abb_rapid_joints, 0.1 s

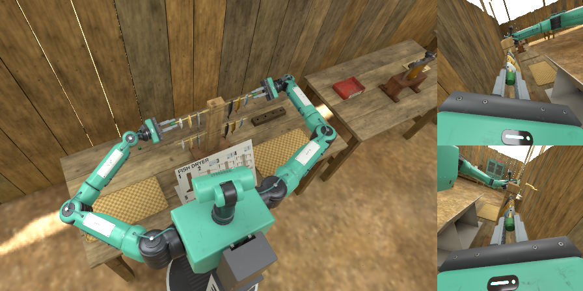R joints 90 74 -90 70 0 94 -121, 570 -475 381, 1 100 0, 87 -1 50, 17. L joints 70 38 -65 105 -38 31 -90, 572 -33 381, 0 -100 1, -87 -1 -50, 17. Torso joints 589. Base. Camera -218 246 1481, 45 -31 -84, -47 -88 8
T_ROB_R: MoveAbsJ [89.8,74.4,-90.3,69.5,-0.3,94.4,-120.6], vmax, fine, tool0;
T_ROB_R: g_MoveTo 17.0;
T_ROB_L: MoveAbsJ [70.5,38.2,-65.5,104.8,-37.6,31.3,-90.4], vmax, fine, tool0;
T_ROB_L: g_MoveTo 16.9;
Set_torso [589.3];
Set_base [0.0,0.0,0.0];

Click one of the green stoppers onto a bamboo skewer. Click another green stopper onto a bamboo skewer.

T_ROB_R: MoveAbsJ [89.9,74.4,-90.3,69.5,-0.3,94.4,-120.6], vmax, fine, tool0;
T_ROB_R: g_MoveTo 0.0;
T_ROB_L: MoveAbsJ [70.5,38.2,-65.3,104.7,-37.7,31.9,-90.2], vmax, fine, tool0;
T_ROB_L: g_MoveTo 0.0;
Set_base [-0.1,0.2,0.0];
